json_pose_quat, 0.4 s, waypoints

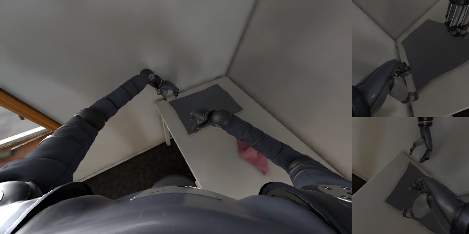R 448 -111 869, 2 1 -100, 89 46 3, 55, tips 15 12 125, 21 82 125, 4 82 125, -12 83 122, -27 85 109. L 638 33 873, 2 -4 -100, -46 89 -4, 56, tips 15 -11 124, 21 -82 125, 4 -82 125, -12 -82 122, -28 -85 109. Base. Head 0 57. Camera 120 0 1437, 54 0 -84, 0 -100 0
{"right": {"position": [0.448, -0.111, 0.869], "rotation": [0.005, 0.521, 0.854, 0.011], "gripper": 0.055, "thumb": [0.015, 0.012, 0.125], "index": [0.021, 0.082, 0.125], "middle": [0.004, 0.082, 0.125], "ring": [-0.012, 0.083, 0.122], "little": [-0.027, 0.085, 0.109]}, "left": {"position": [0.638, 0.033, 0.873], "rotation": [0.003, -0.238, 0.971, -0.020], "gripper": 0.056, "thumb": [0.015, -0.011, 0.124], "index": [0.021, -0.082, 0.125], "middle": [0.004, -0.082, 0.125], "ring": [-0.012, -0.082, 0.122], "little": [-0.028, -0.085, 0.109]}, "base": [0.000, 0.000, 0.000], "head": [-0.001, 0.994]}

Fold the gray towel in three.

{"right": {"position": [0.453, -0.100, 0.865], "rotation": [0.007, 0.530, 0.848, 0.011], "gripper": 0.056, "thumb": [0.015, 0.011, 0.125], "middle": [0.004, 0.083, 0.125], "ring": [-0.012, 0.084, 0.122]}, "left": {"position": [0.652, 0.016, 0.864], "rotation": [0.006, -0.228, 0.974, -0.018]}}
